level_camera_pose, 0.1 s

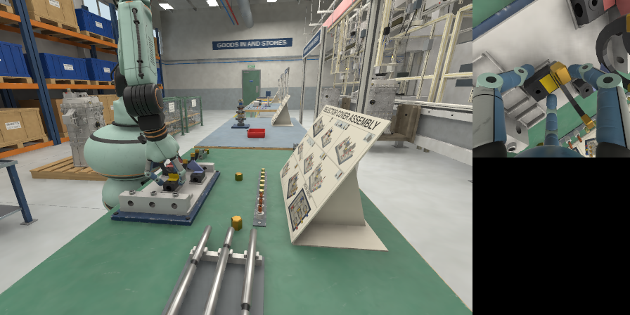R -203 258 639, 9 94 32, 91 -21 37, 55, tips 0 -36 147, 30 18 147, -31 19 147. Base. Camera 1120, 0 29 96, 100 2 0
R449565410509594532591479537055t500500500i500500500m500500500 B500500500

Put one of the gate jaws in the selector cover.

R449557410509594532591479537054
